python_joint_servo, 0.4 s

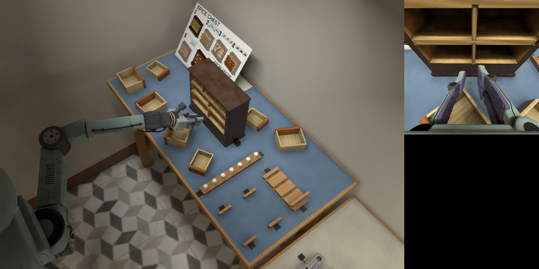R joints -70 97 91 95 -65 -41 140, 923 209 96, 82 1 -57, 0 -100 -1, 25. Torso joints 597. Base. Camera 385 -595 1339, 34 47 -82, 81 -58 0
arm.servo_j([-1.226, 1.696, 1.582, 1.656, -1.139, -0.717, 2.450])
arm.gripper.move(0.025)
torso.move(0.597)
base.move(0.000, 0.000, 0.000)

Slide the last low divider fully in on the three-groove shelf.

arm.servo_j([-1.149, 1.723, 1.546, 1.839, -0.972, -0.882, 2.163])
